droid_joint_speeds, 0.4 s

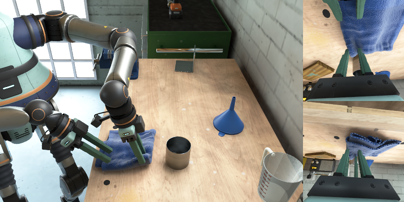R joints 79 8 -90 84 -124 46 -146, 523 151 52, 43 58 -69, -80 61 1, 27. L joints 90 28 -93 69 75 -89 94, 585 231 50, 17 23 -96, -79 61 1, 27. Torso joints 336. Camera 1048 -87 652, -64 49 -58, 60 80 0

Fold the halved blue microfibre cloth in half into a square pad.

[0.06, 0.00, 0.03, 0.04, 0.05, 0.06, 0.01, 0.56, 0.05, 0.01, 0.03, 0.02, 0.02, -0.07, -0.01, 0.57, 0.000]
